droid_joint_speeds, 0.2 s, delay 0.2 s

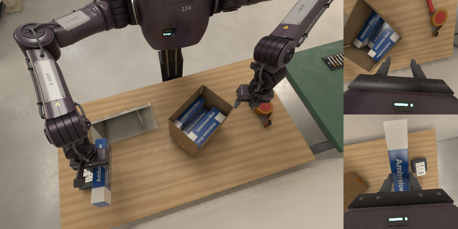R joints 113 47 -117 74 -76 7 -66, 613 -383 399, 20 -10 -97, 1 -99 10, 43. L joints 130 43 -124 108 -76 24 -44, 471 219 429, 1 0 -100, 24 97 0, 56. Torso joints 919. Base. Camera 722 -107 1069, -38 4 -92, 17 99 -3

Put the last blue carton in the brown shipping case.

[0.09, -0.48, 0.00, 0.32, -0.02, 0.20, 1.29, 0.73, -0.02, 0.01, -0.01, 0.01, 0.02, -0.02, 0.01, 0.49, 0.010, 0.000, 0.000, 0.00]
